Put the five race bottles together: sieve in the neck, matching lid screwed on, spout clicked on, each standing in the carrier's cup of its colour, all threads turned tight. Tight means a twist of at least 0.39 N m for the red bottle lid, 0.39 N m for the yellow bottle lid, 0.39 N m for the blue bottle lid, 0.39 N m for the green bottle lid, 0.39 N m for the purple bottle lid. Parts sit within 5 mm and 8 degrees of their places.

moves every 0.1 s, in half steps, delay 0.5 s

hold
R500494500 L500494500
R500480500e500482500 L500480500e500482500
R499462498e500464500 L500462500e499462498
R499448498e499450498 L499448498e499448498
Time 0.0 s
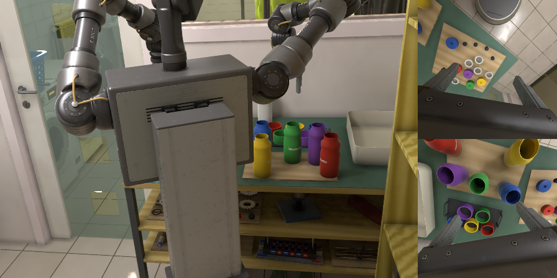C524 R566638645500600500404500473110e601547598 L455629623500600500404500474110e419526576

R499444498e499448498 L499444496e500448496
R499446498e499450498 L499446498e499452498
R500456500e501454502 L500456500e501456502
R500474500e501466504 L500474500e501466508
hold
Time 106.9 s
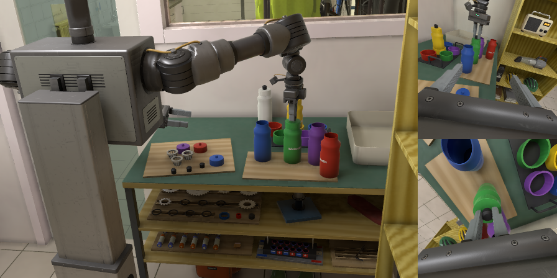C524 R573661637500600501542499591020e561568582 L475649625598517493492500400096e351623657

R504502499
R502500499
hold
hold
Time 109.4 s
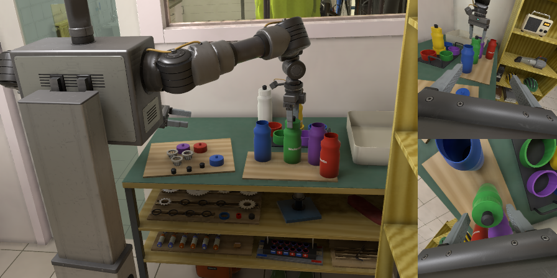C524 R573666637500600499542500591059e561570582 L475649625598517493492500400096e351623657

hold
hold
R500504500500500500500
hold
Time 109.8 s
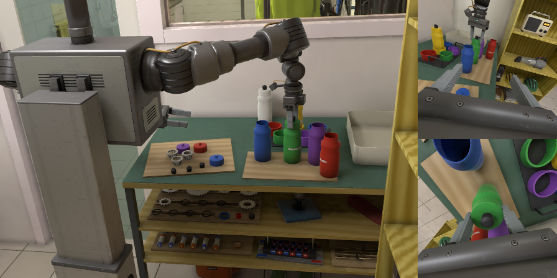C524 R573666637501600499542500591057e561571583 L475649625598517493492500400096e351623657

hold
R499490498 L504508511500492500500
R496476495500498500500 L512516525500480500500
R476458477500490500500 L522530545500464500500
R454452454500480500500 L525536559500452500500
R426454426501468502500 L521536552500456500500
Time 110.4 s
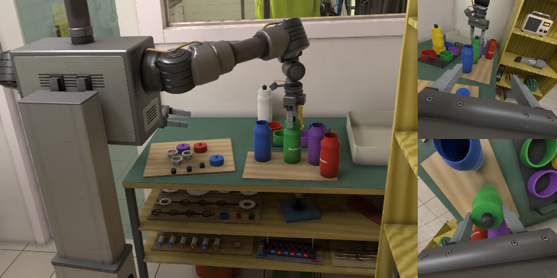C524 R573666637500600499542500591057e561571583 L475649625598517493492500400096e351623657

R408462409501460502500 L513526538500466500500
R395470404499452503500e523482422 L505514519
R388474411498450501500e514484443 L503506507500492500500
R378474430498446501500e503482475
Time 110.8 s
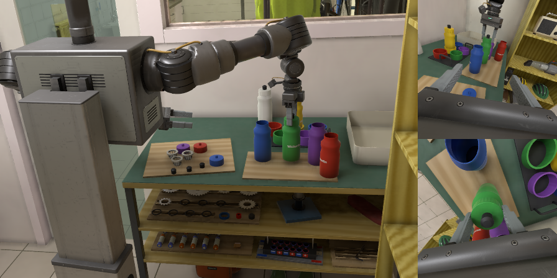C524 R570660633501600499536500593057e563567577 L479654633598517512512500401096e354631652

R369470451498442501500e493478509
R366468482498438501500e478466554
R366470510496436501500e462458590
R371472544497438503500e444456614
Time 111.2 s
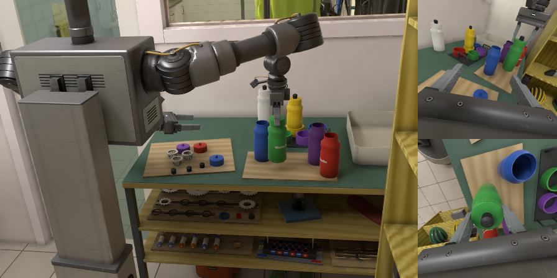C524 R551654616501600500508500600057e567563562 L481657637595517526527500404096e357638647

R379474569499442503500e428456623
R388476592499448503500 L499500503
R400476600500452500500
R410480598500456500500
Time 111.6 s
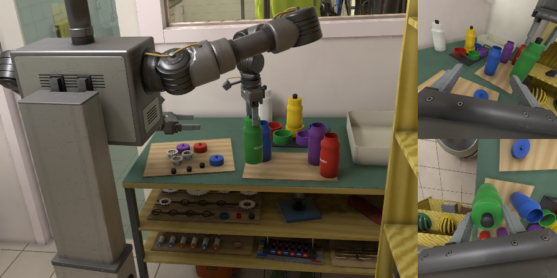C524 R526648611501600500469500595057e564557570 L481657637595517527527500404096e357638646

R425482588501462502500
R446488564501474502500
R467490541503484501500
R485496517502492499500
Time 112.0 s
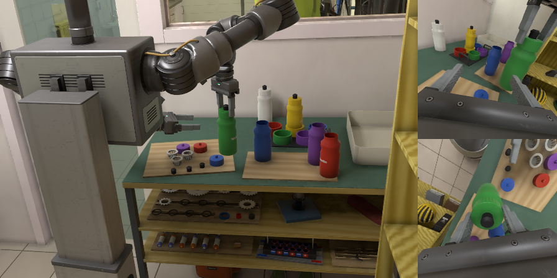C524 R505644627500600499437501578057e549550593 L481658638595517527527500404096e357638646

R494498507
hold
hold
hold
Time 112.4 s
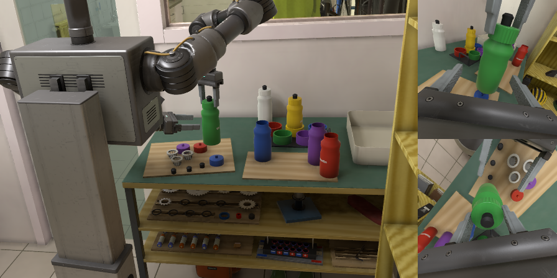C524 R493641640500600499423501564057e538548605 L481658638595517527527500404096e357638646

L512504504
L529508508
L555510515
L570512520
L565512517e559492496
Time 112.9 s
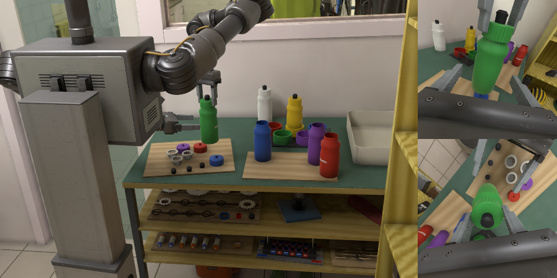C524 R493641641500600500422500563057e537548606 L481658638595517527527500404096e357638646

L546510512500500500465
L523504508
L508500503
hold
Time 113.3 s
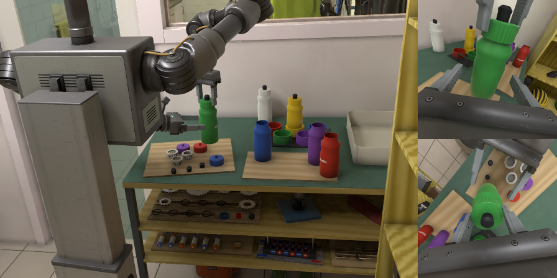C524 R493641641500600500422500563057e537548606 L490659640595517527527500404096e365638645

L501500502
hold
R501500497
hold
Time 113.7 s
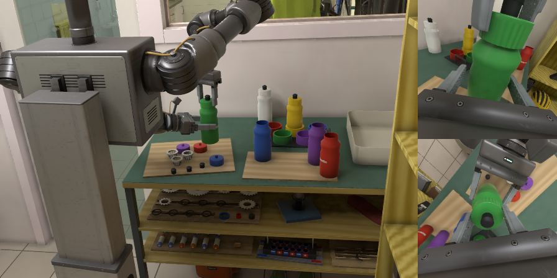C524 R493641642500600500422500563057e537548606 L496661642595517527527500404068e371637645

hold
hold
R500498496498522501500
R501498497498550501500
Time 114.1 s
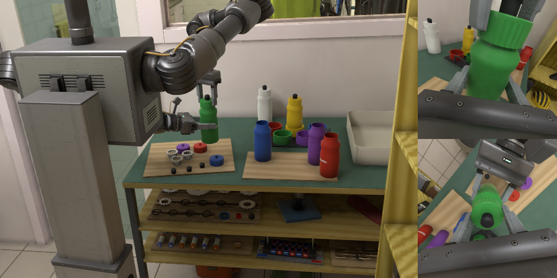C524 R493641641500600501422500563057e537548606 L497661642595517527527500404068e371637645

R501500497498584501500e506502498
R500500496498606501500
R500500496498618501500 L498500501
R499500496498622501500
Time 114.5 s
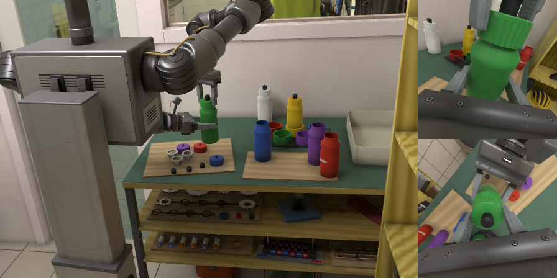C524 R493641641500600501425500566057e537548606 L496661642595517526527500404068e371637645

R499500496498622501500e502502499
R499500496497622499500e494486500
R499500496497622499500
R499500496497622499500e498498501
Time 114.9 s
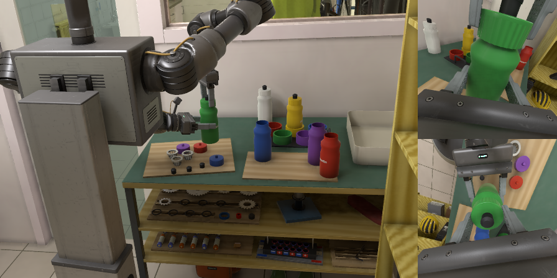C524 R493641641500600501478499597057e538550606 L497661642595517526527500404068e371637645

R499500496499624498500
R499500496499624498500
R499500496497622499500e499504503
R499500498498622501500e494488500
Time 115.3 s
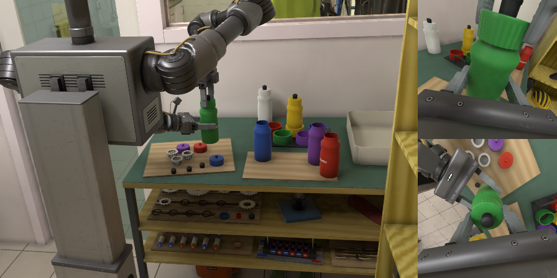C524 R493641641500600500554500584057e538549606 L497661642595517526527500404068e371637645

R499500498498622501500
R497498499497624499500e497498503
R497500499497624499500
R499500498497622499500e498508505
